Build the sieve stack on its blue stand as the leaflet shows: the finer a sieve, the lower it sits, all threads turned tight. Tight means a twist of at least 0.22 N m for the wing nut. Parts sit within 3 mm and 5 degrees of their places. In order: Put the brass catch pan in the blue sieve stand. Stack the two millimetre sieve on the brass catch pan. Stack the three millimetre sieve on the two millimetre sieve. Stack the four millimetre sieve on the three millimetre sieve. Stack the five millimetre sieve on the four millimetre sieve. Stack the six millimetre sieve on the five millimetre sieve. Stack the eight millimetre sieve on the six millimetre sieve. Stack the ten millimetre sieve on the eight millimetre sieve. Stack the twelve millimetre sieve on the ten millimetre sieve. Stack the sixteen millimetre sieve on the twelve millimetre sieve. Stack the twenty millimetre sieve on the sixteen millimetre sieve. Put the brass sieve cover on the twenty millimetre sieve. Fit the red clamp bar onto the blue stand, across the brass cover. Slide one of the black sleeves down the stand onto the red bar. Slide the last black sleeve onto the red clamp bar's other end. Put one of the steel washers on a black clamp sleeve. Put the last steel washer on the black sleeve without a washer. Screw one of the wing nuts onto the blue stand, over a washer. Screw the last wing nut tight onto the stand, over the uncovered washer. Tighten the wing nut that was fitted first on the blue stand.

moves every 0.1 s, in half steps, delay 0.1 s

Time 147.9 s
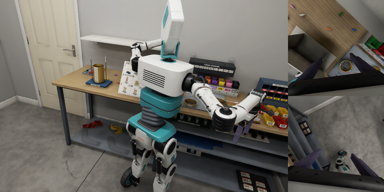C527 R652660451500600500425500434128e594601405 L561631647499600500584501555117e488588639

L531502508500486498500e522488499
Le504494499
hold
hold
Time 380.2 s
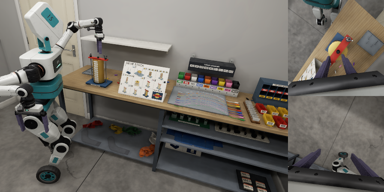C527 R351679459500600500400500499128e276618462 L405607657500600500436500577046e339559685

L526500492500402500500e520498480
L528502491500400500500e517494475
L528500491502400499500e519498478
L526498492502402499500e520500480
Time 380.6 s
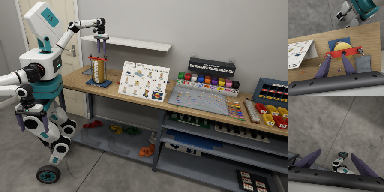C527 R351679459500600500400500499128e276618462 L411607655500600500401500513046e343558680

L526500492500402500500e522506483
L526500492500402500500
L526502492500400500500
L520500494502422499500
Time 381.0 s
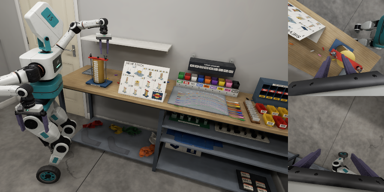C527 R351679459500600500400500499128e276618462 L416607654499600500413499451046e347559677

L511500498502464499500
L502500499499492498500
L500500500
hold
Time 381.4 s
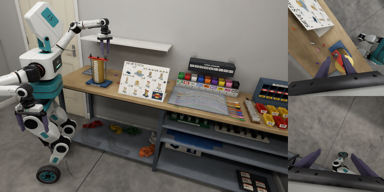C527 R351679459500600500400500499128e276618462 L418607653500600500429500430046e348558674

L500504500500496500500
L500514500500486500500
L499518503500478500500
L501520502500476500500
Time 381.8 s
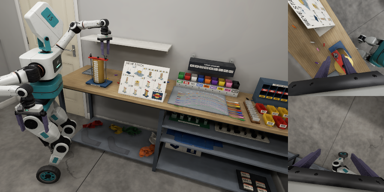C527 R351679459500600500400500499128e276618462 L418609653500600500434500425046e348558674

L500516500500482500500
hold
L500502500500498500500
L500500500
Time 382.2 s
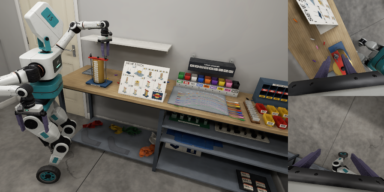C527 R351679459500600500400500499128e276618462 L418612653500600500442500418046e347558675

L500500500500500500460
L500500500500500500460
L500500500500500500460
L500500500500500500462
hold
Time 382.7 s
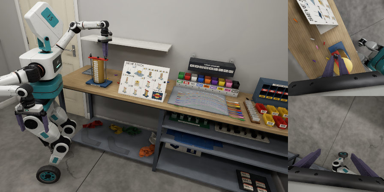C527 R351679459500600500400500499128e276618462 L418612653500600500442500418008e347558675

hold
hold
hold
hold
hold
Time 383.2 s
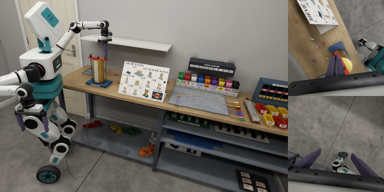C527 R351679459500600500400500499128e276618462 L418612653500600500442500418003e347558675

hold
hold
L500500500500540500500
L500500500500580500500
L500500500500594500500
